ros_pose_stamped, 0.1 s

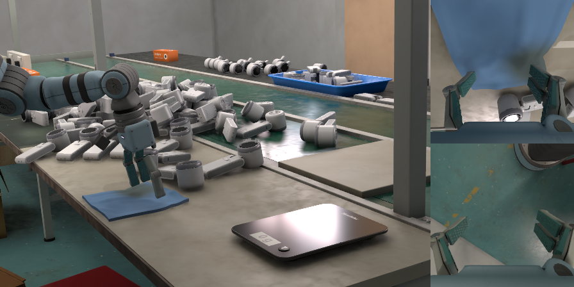R 430 -355 848, 0 0 -100, 0 100 0, 120. L 376 450 777, 12 15 -98, -70 71 2, 100. Camera 908 -738 1163, -30 93 -23, 95 29 -6
right_pose: {position: {x: 0.4298, y: -0.3546, z: 0.8478}, orientation: {x: 0.000, y: 1.000, z: 0.000, w: 0.001}}
right_gripper: {position: 0.1200}
left_pose: {position: {x: 0.3761, y: 0.4497, z: 0.7771}, orientation: {x: -0.377, y: 0.921, z: 0.047, w: 0.086}}
left_gripper: {position: 0.1004}

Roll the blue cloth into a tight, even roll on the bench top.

right_pose: {position: {x: 0.4295, y: -0.3544, z: 0.8480}, orientation: {x: 0.000, y: 1.000, z: 0.000, w: 0.001}}
left_pose: {position: {x: 0.3793, y: 0.4483, z: 0.7678}, orientation: {x: -0.376, y: 0.920, z: 0.050, w: 0.093}}
